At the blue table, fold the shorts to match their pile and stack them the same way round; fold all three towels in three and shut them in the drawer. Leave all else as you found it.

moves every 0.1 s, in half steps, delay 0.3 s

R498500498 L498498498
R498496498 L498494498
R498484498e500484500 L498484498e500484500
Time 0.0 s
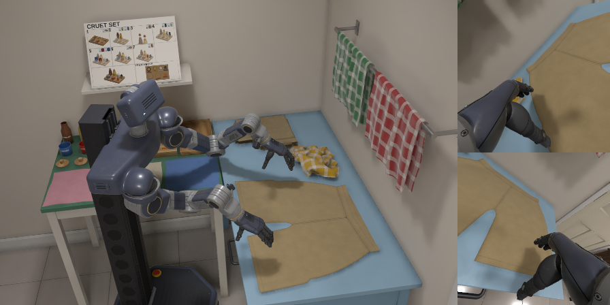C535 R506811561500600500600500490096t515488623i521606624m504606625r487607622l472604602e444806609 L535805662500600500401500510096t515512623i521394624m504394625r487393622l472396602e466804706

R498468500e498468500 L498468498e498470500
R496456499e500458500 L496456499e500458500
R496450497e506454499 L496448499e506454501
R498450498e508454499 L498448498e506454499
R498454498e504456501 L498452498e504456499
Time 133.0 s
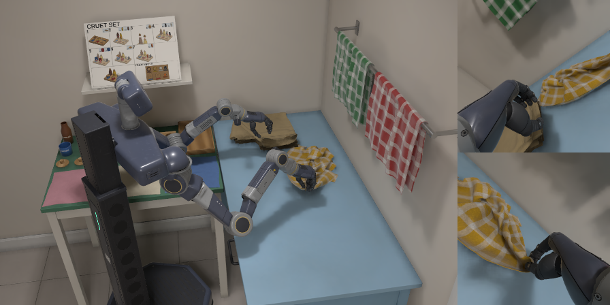C535 R565818644514599504594486530000t519538625i521553626m508551626r487546622l473549609e491809579 L524798719534594506408534483035t515478624i521428625m504428625r487427622l472425609e419804710

R496498538500496500500 L485498532500496500500 B496497488
R497498534502496500500 L488500526500496500500 B496497490
R496498528502496500500e510488512 L486498522500496500500 B496497492
R496498524500496498500 L487498518 B497498493
R497498518 L492498515500498500500 B498499494
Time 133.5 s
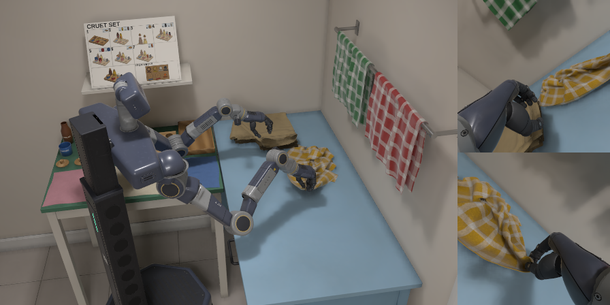C535 R565818644513599504595486530000t519538625i521553626m508551626r487546622l473549609e491806577 L524798719534594506408534483035t515478624i521428625m504428625r487427622l472425609e420805707

R496498514500498500500 L494500513 B499499496
R496498510 L495500509500498500500 B499499497
hold
R497498495 L497498495
R494498497 L494498499 B501499498
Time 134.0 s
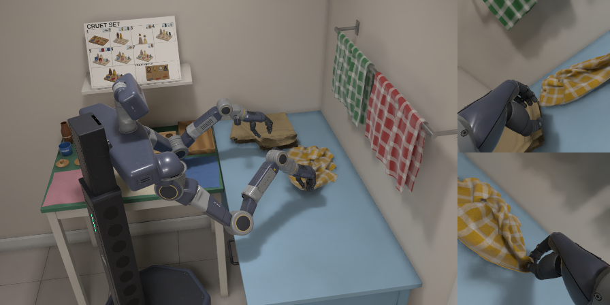C535 R564818644513599504594486530000t519538625i521553626m508551626r487546622l473549609e492804575 L524798720534594506408534483035t515478624i521428625m504428625r487427622l472425609e421805706

R491498507 L489498504 B502498496
R490498515500498500500 L484500510500498500500 B503498495
R487500520500496500500 L479500515 B503497493
R482498526500496500500 L473498520500496500500 B504496491
R480498527500496500500 L468496521500494500500 B505496489
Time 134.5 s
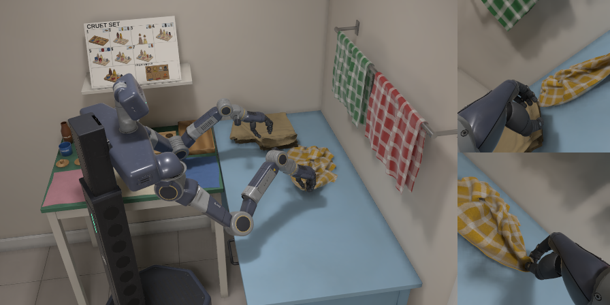C535 R564818643513599504595486529000t519538625i521553626m508551626r487546622l473549609e492804574 L524798718534594506407534483035t515478624i521428625m504428625r487427622l472425609e422806706

R479498531500494500500 L466498523 B505496487
R476498537500494500500 L461500528500496500500e476510512 B506495486
R474498538500494500500 L457498530500494500500 B507494485
R471498542500494500500 L455498531500492500500 B507493484
R469500544500492500500 L452500535500492500500 B507493482
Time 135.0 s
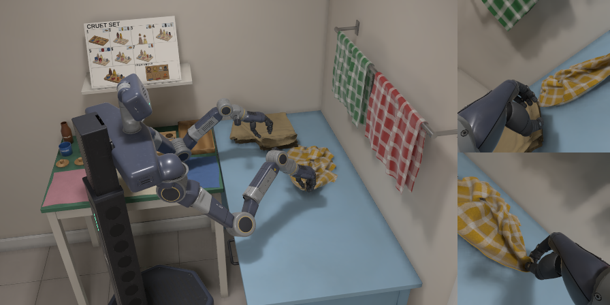C535 R564818643513599504595486529000t519538625i521553626m508551626r487546622l473549609e493804573 L524798719534594506407534484035t515478624i521428625m504428625r487427622l472425609e424808705

R466498547500492500500e505494521 L448498536500492500500 B508493481
R466498551500492500500e507492521 L445498538500492500500 B509492480
R465498555500492500500 L443500542500492500500 B509492479
R463500555500490500500 L441500543500492500500 B510492478
R461498557500490500500 L437498543500492502500 B510491478
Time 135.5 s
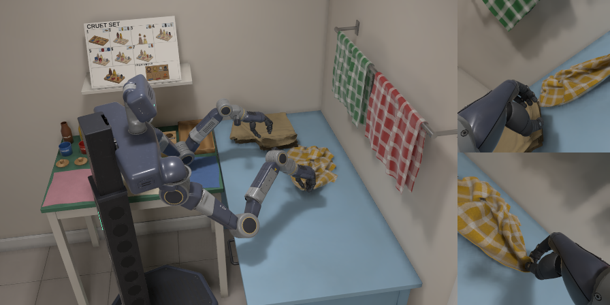C535 R564817643513599504595486529000t519538625i521553626m508551626r487546622l473549609e497804571 L524797719534594506408535483035t515478624i521428625m504428625r487427622l472425609e427813704

R460498559502490500500 L436498545500490502500 B510491477
R461500557502490500500 L436498545502490500500 B510491477
R460500559500490500500e503492531 L436498545502492500500 B510491476
R460500561500492500500e505488531 L436500547500492500500 B510490476
R460498561500492500500 L436500547500490500500 B510491476
